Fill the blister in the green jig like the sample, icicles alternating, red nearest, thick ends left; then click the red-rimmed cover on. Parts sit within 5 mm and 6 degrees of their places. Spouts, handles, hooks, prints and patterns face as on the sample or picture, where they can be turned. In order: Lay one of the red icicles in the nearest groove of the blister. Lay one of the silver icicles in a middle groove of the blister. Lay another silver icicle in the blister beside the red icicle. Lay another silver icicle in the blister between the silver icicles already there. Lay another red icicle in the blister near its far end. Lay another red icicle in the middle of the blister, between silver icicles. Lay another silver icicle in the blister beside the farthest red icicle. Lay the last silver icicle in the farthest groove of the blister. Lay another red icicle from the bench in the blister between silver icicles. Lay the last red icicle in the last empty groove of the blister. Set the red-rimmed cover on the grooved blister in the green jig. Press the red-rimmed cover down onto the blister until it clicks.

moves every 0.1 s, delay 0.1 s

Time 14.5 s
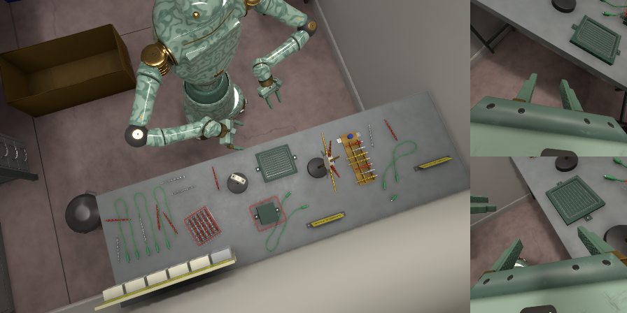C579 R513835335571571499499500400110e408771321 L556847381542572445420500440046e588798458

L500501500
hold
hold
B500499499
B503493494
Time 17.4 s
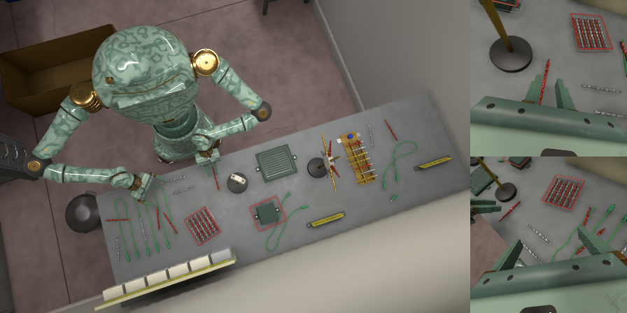C579 R419835268566571474463500407110e316771292 L477853292520573435404500472028e532800356

L505528490501501501500
L504523493
L503517496
L501510499
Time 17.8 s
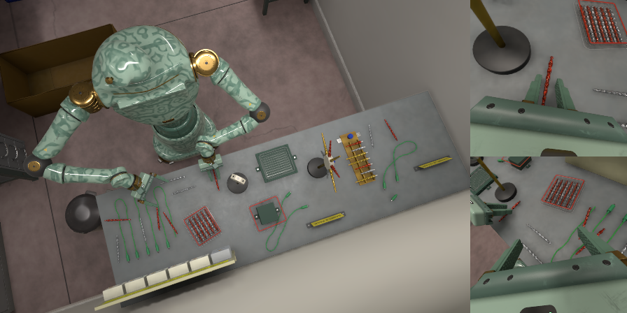C579 R419835268566571474463500407110e316771292 L479865288518574436404500473028e531803356

L500505500
hold
hold
L500502500501500500479
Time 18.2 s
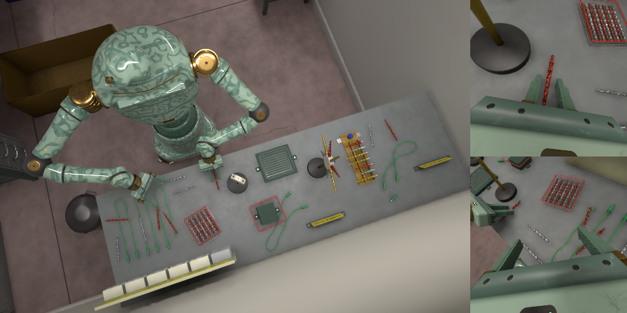C579 R419835268566571474463500407110e316771292 L479866288519574435404500473028e530803356

L500501500
L500501500
hold
hold
L500501500500500501497
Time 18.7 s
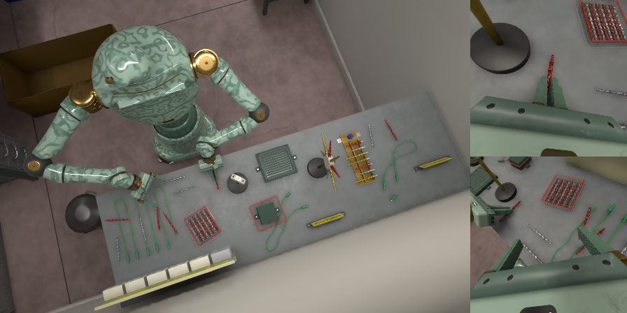C579 R419835268566571474463500407110e316771292 L479866288519574435404500473007e530803356

hold
L500501500501500500500
hold
hold
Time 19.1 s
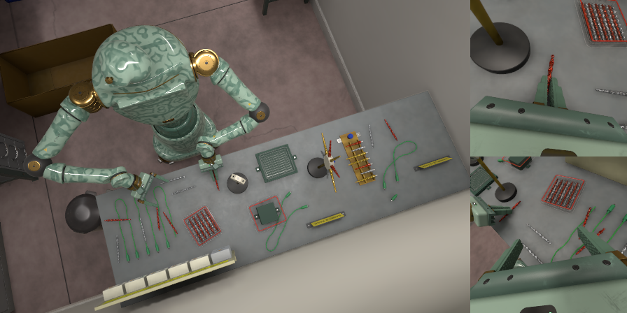C579 R419835268566571474463500407110e316771292 L479866288518574436404500473007e530803356

hold
R500501502499498499460 L501498500
R500502504499496497460 L501494501500499500500
R500504507498493494460 L503488505500497500500
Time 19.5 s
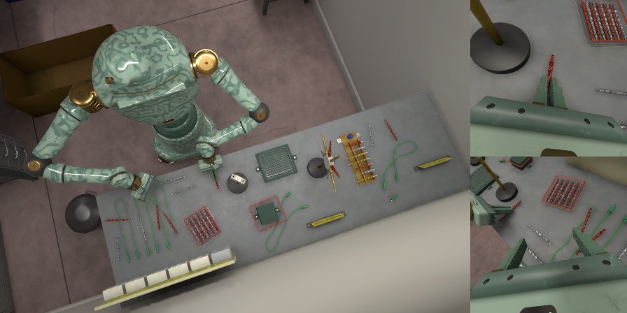C579 R419836269568569475465500406070e316772292 L479865288519574436404500472007e531803356

R500505510498491492476 L504483512501493500500
R500508514498487490500 L507480519501489501500
R500510516498485490500 L510480524501485501500
R500511516499483492500 L513480528501482501500e502503507
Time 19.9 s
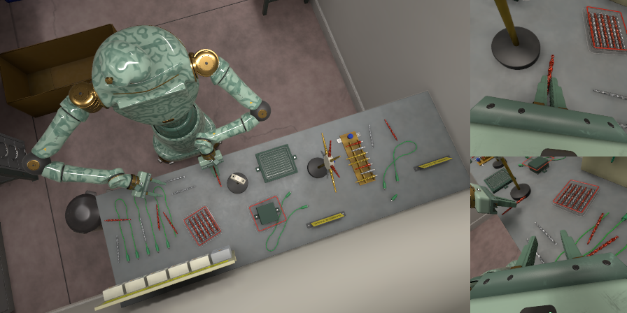C579 R419839274579559485482500402046e313773294 L482857295527575440409500459007e532803358

R501512517500482495500 L514481530502481500500
R500511516500483500500e533467481 L516482529502480500500
R500512517499483505500e534472484 L519485527501480501500
R500511516499484510500e533475487 L523488521500480500500
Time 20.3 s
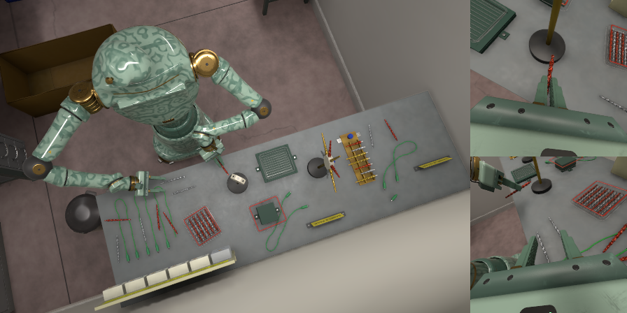C579 R420844281582557505507500400046e325761287 L489850307541577451424500436007e533805362

R501510515499486513500e529480490 L528493517500480500500
R501509512498488513500e524486493 L534497512500480499500
R501508510497490511500e520489495 L538500508500480499500
R500505507497493508500e517492496 L539500506500480499500
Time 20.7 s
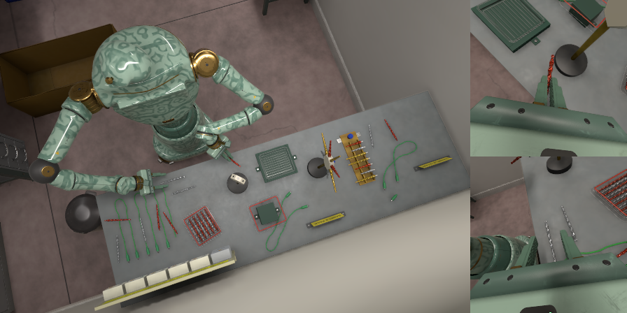C579 R420848286569571517525500403046e335755284 L503848312554576464445500417007e537803366

R500504504498496506500e510496498 L538501507500480500500
Re505498499 L538501506500480499500
R500499501500499501500 L538500506500480499500
L537502507500481499500
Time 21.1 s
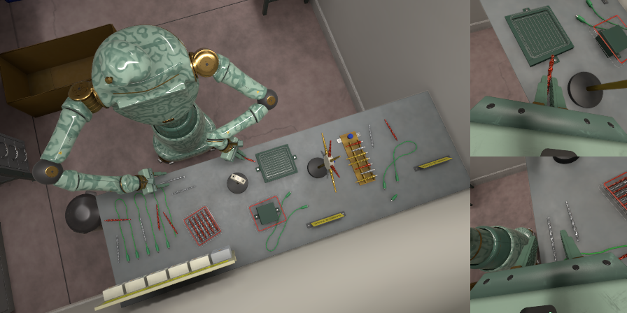C579 R420849287564574519528500404046e338754283 L518849314562576481471500404007e540799370

L538499505499481499500
L538500506500480499500
L538500507500481499500
L538500507500481499500
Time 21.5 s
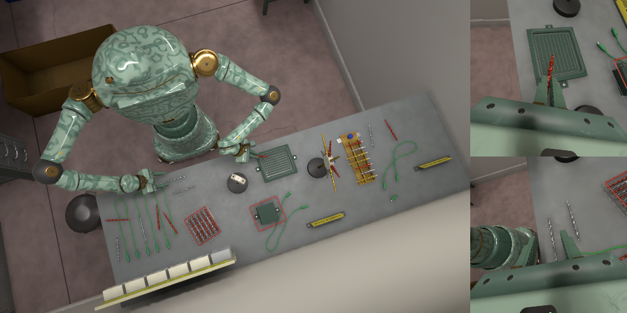C579 R420849287564574519529500404046e338754283 L535849316566575499499500400007e543796373

L536500506500481499500
L533500505500482499500
L528500505500485499500
L520500504500490500500
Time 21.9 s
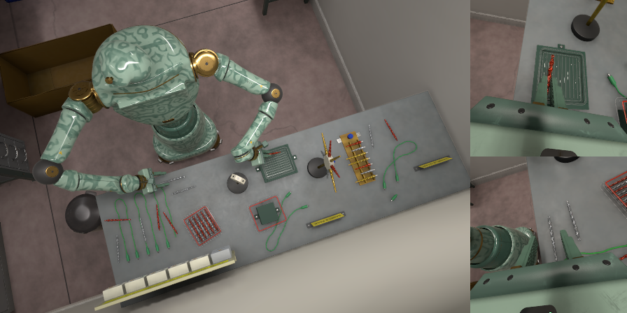C579 R420849287564574519529500404046e338754283 L547849318565574515522500402007e544794373

L513500502500494500500
L506500501500497500500
hold
hold
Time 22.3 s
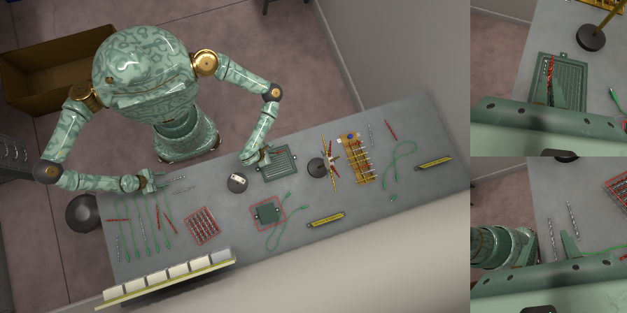C579 R420849287564574519529500404046e338754283 L552850319564574520530500405007e544793373

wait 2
R503503501500500500482 L501501503
R507507502 L502504505500500499500
R512515504 L504510506
R516521505 L504515507
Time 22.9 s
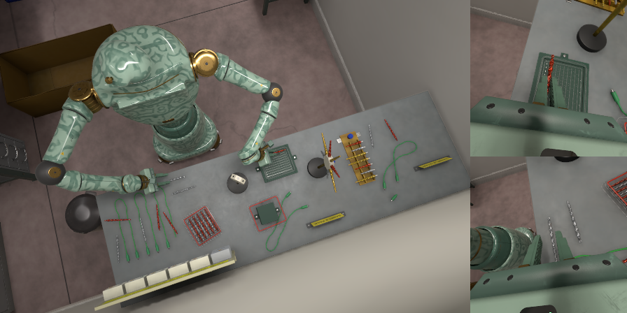C579 R423852288564574519529500404028e341757282 L553852320564574520530500405007e544794375

R518525505 L504518506
R517525505 L503518505499500500500
R513521504 L501514502
R509516502 L500510501
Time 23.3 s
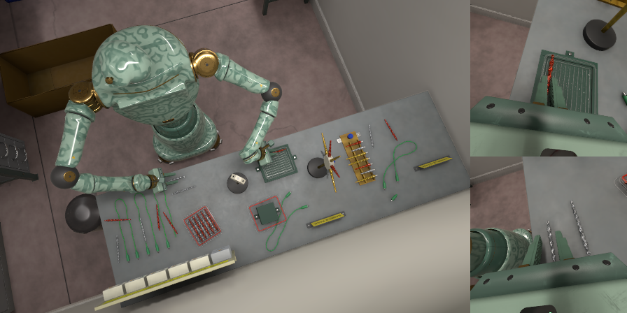C579 R430862289564575520529501404028e348766280 L554859322564574520530500405007e543797376

R504509501 L499505500
R501505501
L500501501
hold
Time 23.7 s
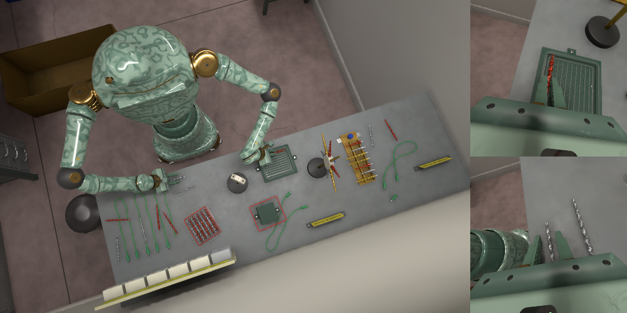C579 R431865290564575519529500404028e350769280 L554860322564574520530499405007e543797376

R499500500500500499479 L500500500500499500509
hold
R500500499 L500499500500500500500
hold
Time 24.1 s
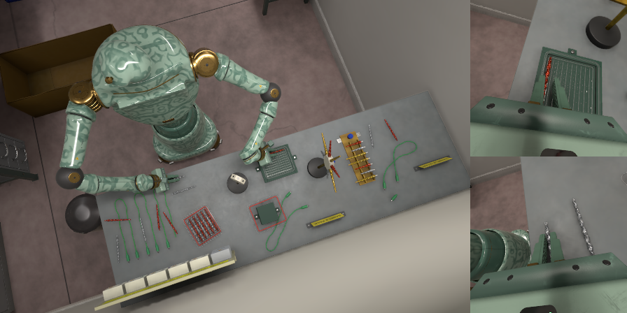C579 R431865290564574520529500404009e349770280 L554860322564574520531500405016e543797376

hold
R501500500500500500497
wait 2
R500497500 L500497500
R498493499 L499494500
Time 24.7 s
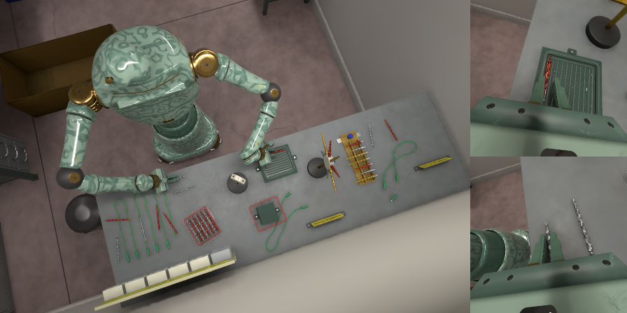C579 R431865290564574520529500404009e349769280 L554860322564574520530500405016e543797376

R493485498 L499490501500501500500
R485479496 L498487501500502500500
R475474492500501500500 L496485502500506500500
R467471489 L494486503500510500530
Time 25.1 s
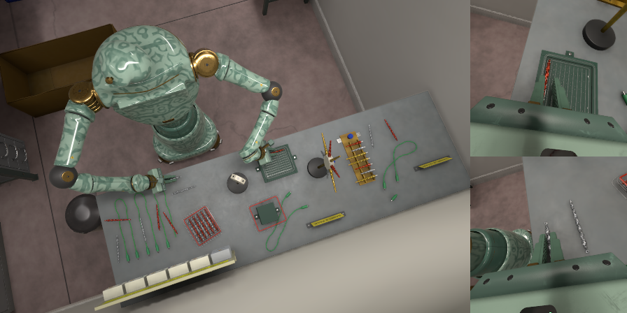C579 R425857288565574519528500404009e342762281 L553855322565574517526500404016e544795377

R461474487500503501500 L492489504500513500500
R458478485500507501500e452485518 L490493504500516500500
R456486484500511500500e446498523 L489495505500518500500
R455493484500515500500e444508528 L489494505500518500500
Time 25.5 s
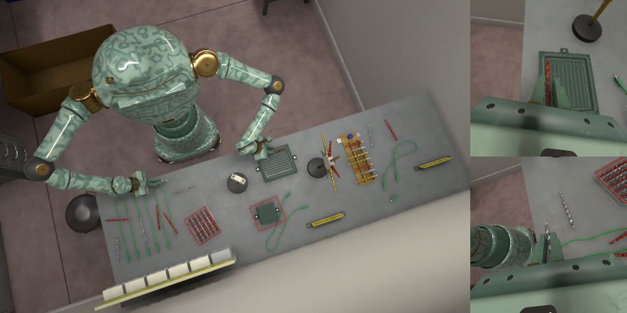C579 R408848282566574513519500402009e323756289 L550852324567574503504499400016e547793384

R455496484500517500500e447511532 L489494505501518501500
R455498483500518500500e450514536 L489495505501519501500
R460499485500517500500e460514534 L489495505500519500500
R465500487500515500500e468511531 L488495506500518500500
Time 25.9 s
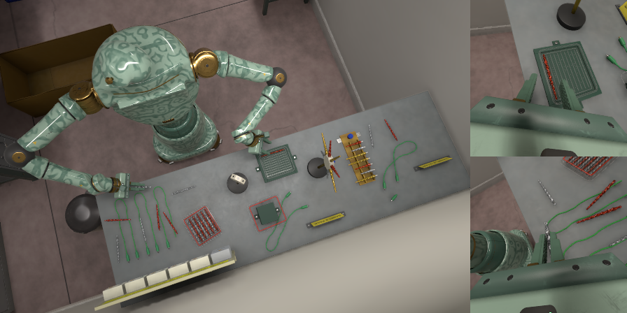C579 R390847276567574496494500400009e303761303 L545850326565575485477500403046e549788392

R475500491500511500500e479506521 L488495505500518501500
R484500494500507501500e488504514 L489495504500518501500
R493500497e495502506 L490496504500516500500
Re498500502 L491496504500514500500
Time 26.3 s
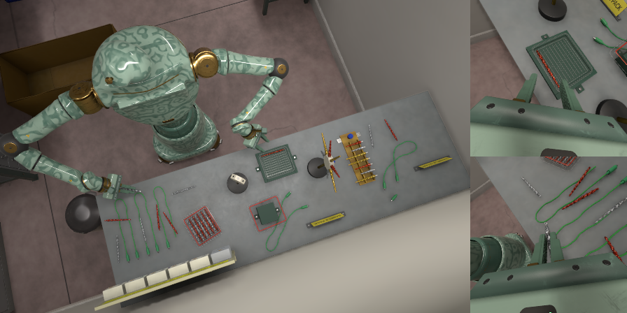C579 R382847273566574489483500402009e297763310 L541848328559575471456500410046e550785398

L494497503500510500500
L497498502500507500500
L498499501
hold
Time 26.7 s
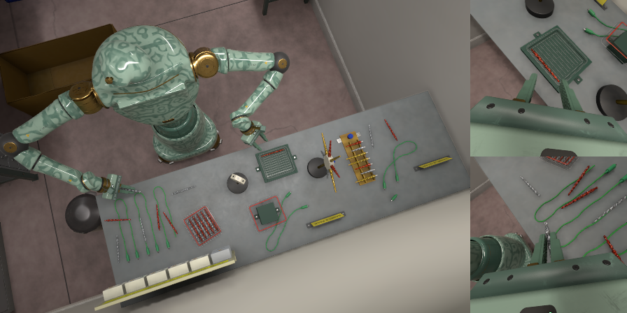C579 R382847273566574489483500402009e297763310 L538847329555575463444500417046e550781403

hold
hold
B500501500
B500505500
B500510500
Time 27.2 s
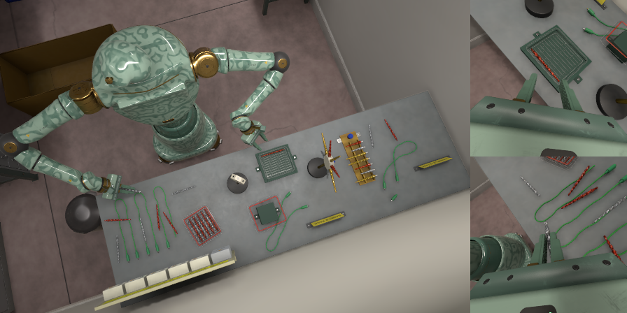C579 R382847273566574489483500401009e297763310 L539847329555575463444500417046e551781403

B500516500
B500521500
B500527500
B500531501
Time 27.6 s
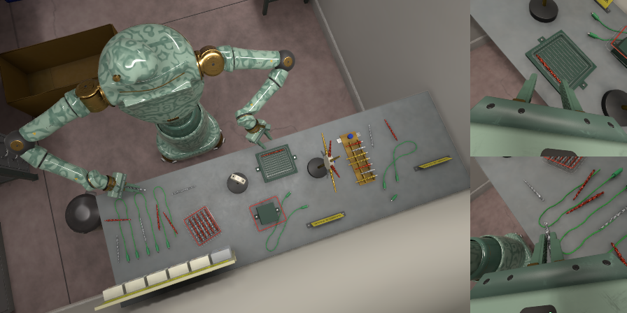C579 R390847276566574489483500401009e305763313 L547847332555575463444500417046e559781406

B500536501
B499541500
B499545500
B500549500
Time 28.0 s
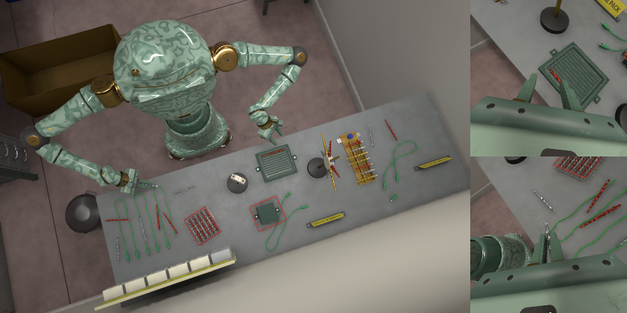C579 R404847280566574489483500401009e316763316 L560847336555575463444500417046e570781410

B500552501
B500556500
B500557501
B500560500
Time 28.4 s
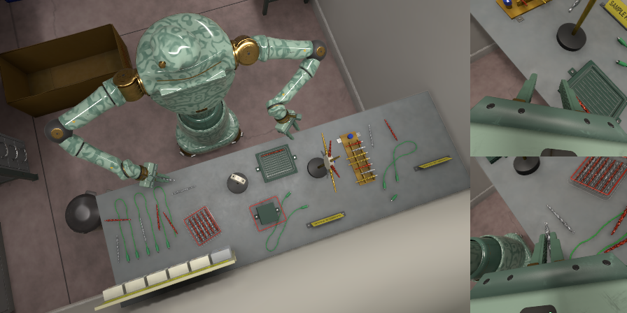C579 R425847287566574489483500401009e337763323 L582847344555575463444500417046e590781417

B499562501
B499563500
B500564501
B500564500
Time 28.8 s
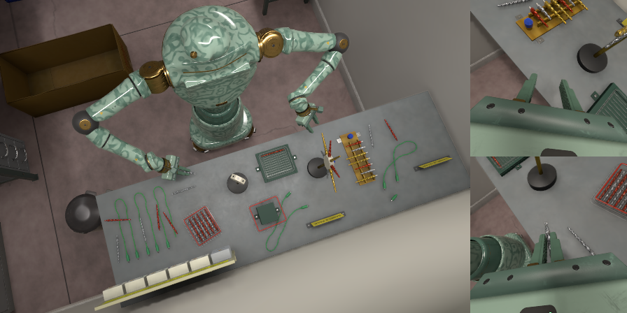C579 R453847297566574489483500401009e368763333 L610847353555575463445500417046e621781428

B500565501
B499564500
B499563501
B500562500
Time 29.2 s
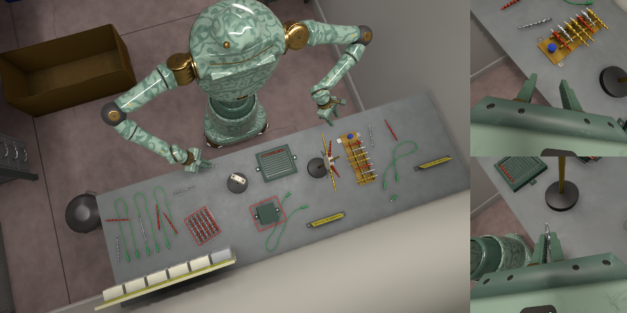C579 R479847305566574489483500401009e393763342 L635847362555575464445500417046e647781436

B500560501
B500557500
B500554501
B500552500
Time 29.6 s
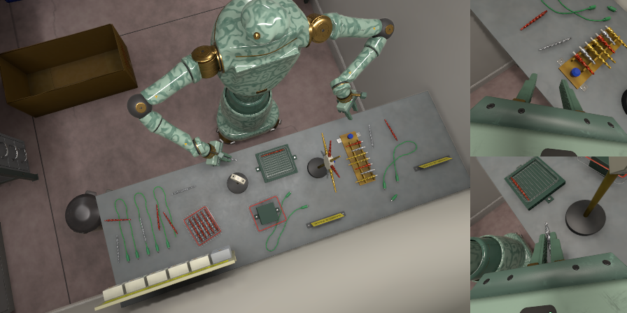C579 R502847313566574489483500401009e417763349 L658847370555575464445500417046e670781444

B499548500
B499544500
B500540501
B500535501
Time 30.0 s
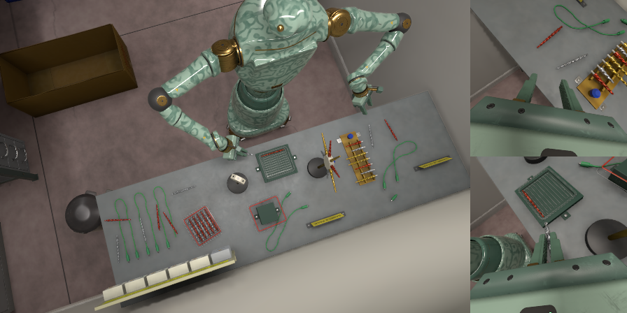C579 R520847319566574489484500401009e435763356 L676847377555575464445500417046e688781451

B500530500
B500525500
B500520500
B500515500
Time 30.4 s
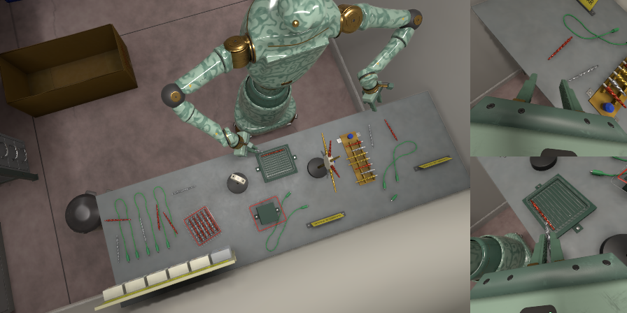C579 R531847323566574489484500401009e445763359 L687847380555575464445500417046e698781454

B500509500
hold
hold
hold
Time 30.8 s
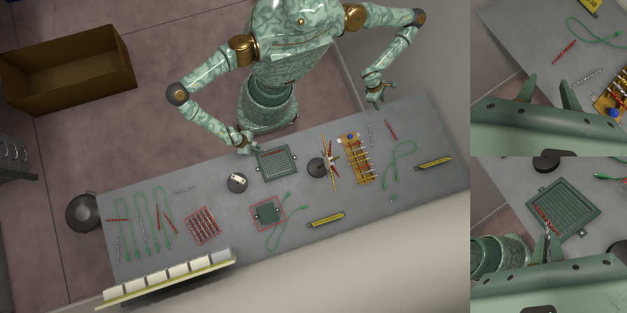C579 R533847323566574489484500401009e447763360 L689847381555575464445500417046e700781455

hold
hold
hold
hold
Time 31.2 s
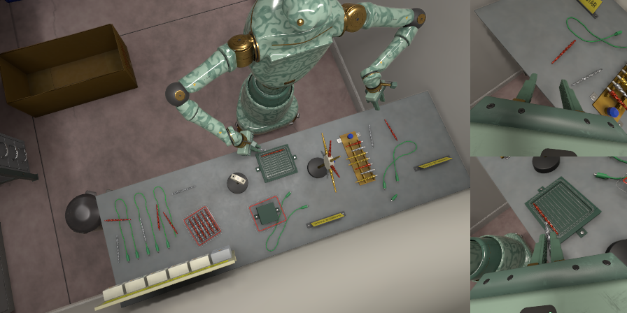C579 R533847323566574489484500401009e447763360 L689847381555575464445500417046e700781455

R504500500500498500500 L500500498500502500500
R510500499500496500500 L499500496500504500500
R518500497500493500500e513503485 L499500491500508500500
R524501495500490500500e519508480 L498500487500512500500
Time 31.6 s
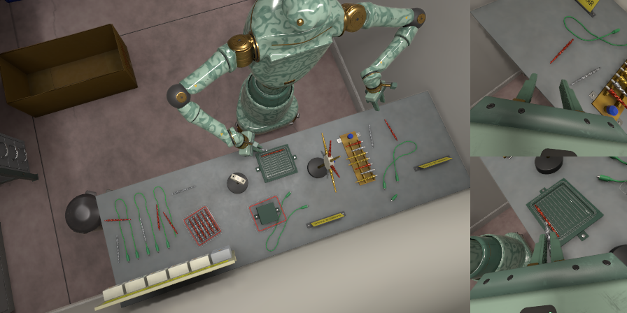C579 R537847323566574493489500401009e450764356 L689847379553575461440500420046e700781455

R531502492500487500500e523513477 L498500484500515500500
R535502489500485500500e528516475 L497500482499517499500
R536503486500484500500e534516473 L497501481499518499500
R534503483500484500500 L497501481499518500500
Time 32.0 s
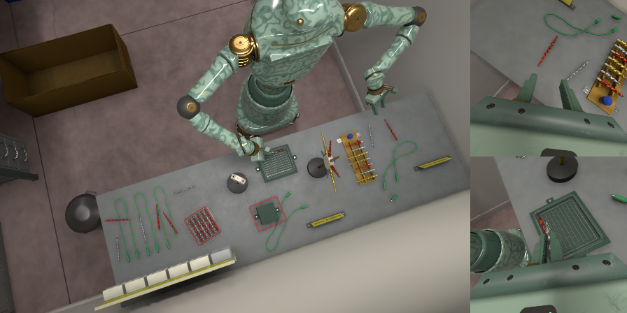C579 R548848319566575505507500400009e458768348 L688847372544575451425500434046e700779456

R530502483500486499500 L497500481500518500500
R525502485499488499500 L497500482500518500500
R518501489499491500500 L497500482500519500500
R511501493499495500500 L497500482499518500500
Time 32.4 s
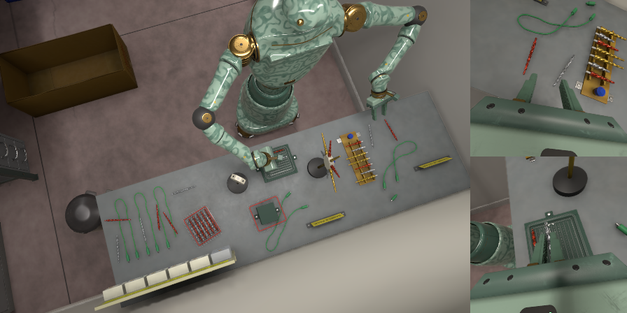C579 R561850311564574519528500404009e475774338 L686848364528575440409501458046e700778456

R505500497500498500500 L496500481499518500500
L496501482500518500500
L497500484500516500500
L497500487499514500500
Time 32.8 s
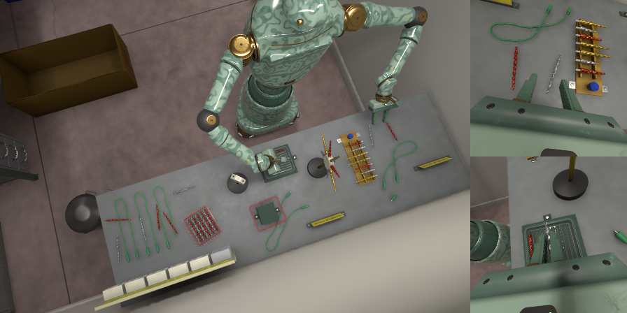C579 R562850310564574520530500405009e477774337 L685849357514575435402500480046e701778455

L498499490499510500500
L498499494500506500500
L499500497500503500500
hold
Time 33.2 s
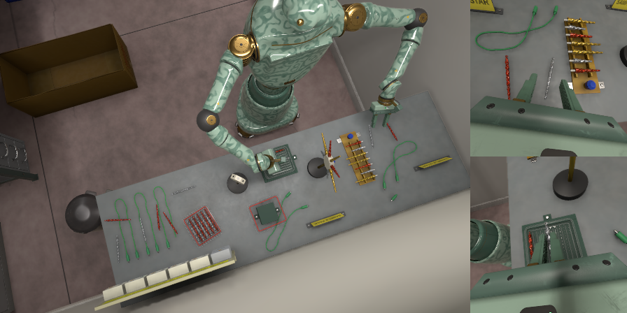C579 R562850310564574520530500404009e477774337 L684849353505574433400500493046e701779453

hold
L500499501
hold
hold
hold
L500499501
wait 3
R500503500 L499503497500500500482
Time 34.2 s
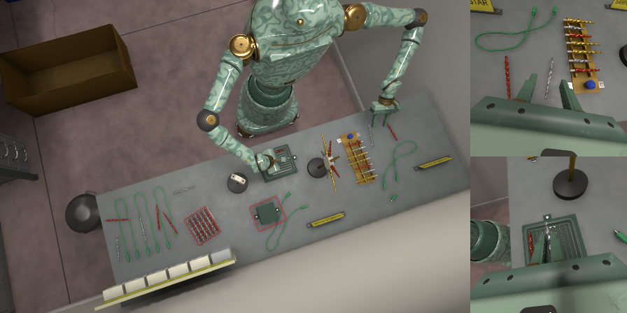C579 R562850310564574520530500404009e477774337 L684848353505574433400500493046e701779453

R501507500 L498508494
R502513500 L498516488
R503517500 L498523484
R503520500 L498529484
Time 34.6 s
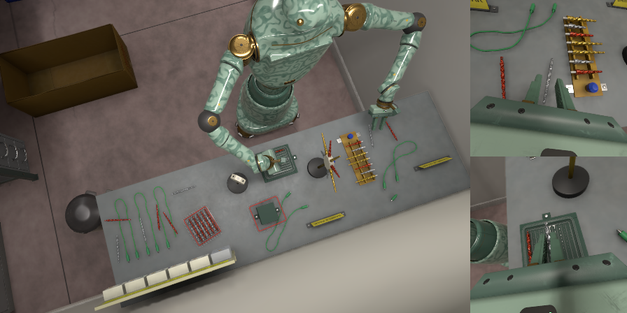C579 R563855310564574520530500404009e478777337 L683855348505574433400500493028e700783448

R503519500 L498530487500499500500
R502514500 L499525492
R501509500 L500519496
R500504500 L500512499
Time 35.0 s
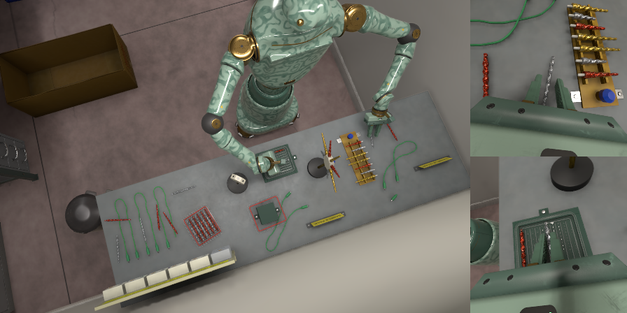C579 R564861310564574520530500405009e481781336 L683865344505574433400500492028e698789443

R499503501 L500506501
hold
hold
hold
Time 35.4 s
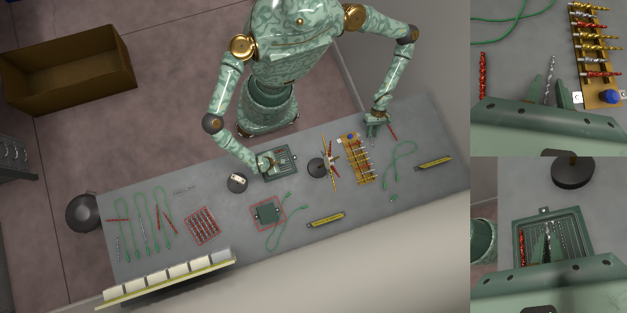C579 R564862310564574520530500404009e481782336 L683866344505574432400500492028e698791442

R501499499500500500507 L500506501501500500479
hold
hold
R500500500
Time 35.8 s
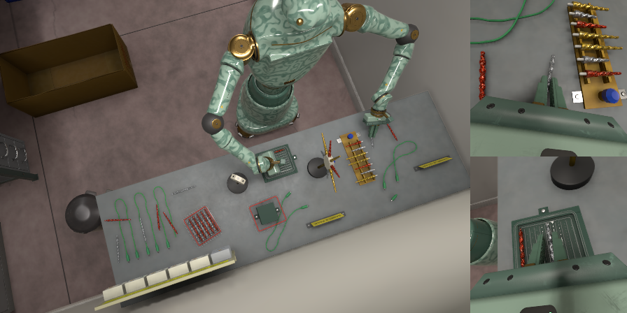C579 R564862310564574520530500404016e481782336 L683866344505573432400500492007e698791443

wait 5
R501500499
hold
R501501499
hold
